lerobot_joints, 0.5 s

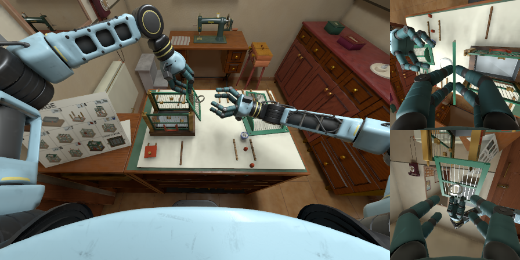R joints 78 61 -108 102 30 38 -55, 502 -83 267, 31 95 3, -94 31 -10, 54, tips 18 -35 131, 19 35 131, -19 34 131, -19 -34 131. L joints 101 29 -94 81 116 -75 -40, 527 32 303, -3 -41 -91, -2 91 -41, 0, tips 19 6 130, 19 -8 130, -19 -8 130, -19 6 130. Torso joints 811. Base. Head 0 57. Camera 124 -1 638, 54 0 -84, 0 -100 0
{"right_j1.pos": 78.5, "right_j2.pos": 61.3, "right_j3.pos": -108.1, "right_j4.pos": 102.4, "right_j5.pos": 30.3, "right_j6.pos": 38.3, "right_j7.pos": -55.0, "right_grip.pos": 48, "right_thumb_x.pos": 18.3, "right_thumb_y.pos": -34.8, "right_thumb_z.pos": 131.1, "right_index_x.pos": 18.6, "right_index_y.pos": 35.2, "right_index_z.pos": 131.2, "right_middle_x.pos": -18.6, "right_middle_y.pos": 34.3, "right_middle_z.pos": 130.7, "right_ring_x.pos": -18.6, "right_ring_y.pos": -34.2, "right_ring_z.pos": 131.1, "left_j1.pos": 100.9, "left_j2.pos": 29.2, "left_j3.pos": -93.9, "left_j4.pos": 80.9, "left_j5.pos": 115.9, "left_j6.pos": -74.7, "left_j7.pos": -39.8, "left_grip.pos": 0, "left_thumb_x.pos": 18.7, "left_thumb_y.pos": 5.8, "left_thumb_z.pos": 129.8, "left_index_x.pos": 18.6, "left_index_y.pos": -8.1, "left_index_z.pos": 130.5, "left_middle_x.pos": -18.6, "left_middle_y.pos": -7.7, "left_middle_z.pos": 130.3, "left_ring_x.pos": -18.6, "left_ring_y.pos": 6.3, "left_ring_z.pos": 130.2, "t1.pos": 811.4, "forward.pos": 0.0, "left.pos": 0.0, "turn_left.pos": 0.0, "pan.pos": 0.3, "tilt.pos": 57.3}

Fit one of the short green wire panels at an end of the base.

{"right_j1.pos": 87.9, "right_j2.pos": 65.2, "right_j3.pos": -113.1, "right_j4.pos": 104.0, "right_j5.pos": 21.2, "right_j6.pos": 37.6, "right_j7.pos": -44.4, "right_grip.pos": 48, "right_thumb_x.pos": 18.3, "right_thumb_y.pos": -35.6, "right_thumb_z.pos": 130.8, "right_index_x.pos": 18.6, "right_index_y.pos": 35.5, "right_index_z.pos": 131.3, "right_middle_x.pos": -18.6, "right_middle_y.pos": 34.3, "right_middle_z.pos": 130.8, "right_ring_x.pos": -18.6, "right_ring_y.pos": -34.1, "right_ring_z.pos": 131.1, "left_j1.pos": 105.1, "left_j2.pos": 22.8, "left_j3.pos": -95.1, "left_j4.pos": 73.6, "left_j5.pos": 115.7, "left_j6.pos": -81.3, "left_j7.pos": -39.6, "left_grip.pos": 0, "left_thumb_x.pos": 18.8, "left_thumb_y.pos": -22.2, "left_thumb_z.pos": 109.8, "left_index_x.pos": 18.6, "left_index_y.pos": 32.9, "left_index_z.pos": 93.5, "left_middle_x.pos": -18.6, "left_middle_y.pos": 33.6, "left_middle_z.pos": 93.6, "left_ring_x.pos": -18.6, "left_ring_y.pos": -34.7, "left_ring_z.pos": 93.8, "t1.pos": 811.8, "forward.pos": -0.1, "left.pos": -0.1, "turn_left.pos": 0.0, "pan.pos": 0.3, "tilt.pos": 57.3}
